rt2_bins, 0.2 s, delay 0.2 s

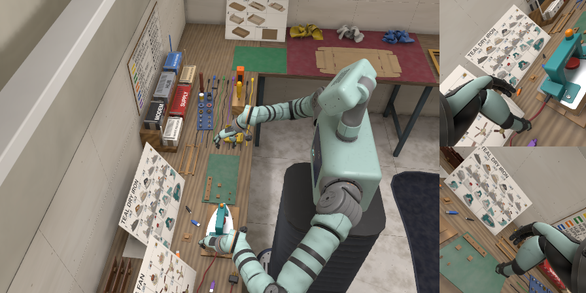R 403 -230 269, 0 0 -100, 100 2 0, 52, tips 13 7 105, 20 72 105, 5 72 106. L 408 202 165, -2 -9 -100, -95 31 -1, 60, tips 13 -3 105, 20 -75 106, 5 -76 106. Base. Camera 292 877 1487, 8 -67 -74, -99 -11 -1

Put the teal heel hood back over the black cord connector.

0 128 128 128 128 128 128 91 128 128 128 128 128 128 128 128 128 129 143 136 134 126 112 64 128 128 128 128 128 128 128 128 128 128 128 128
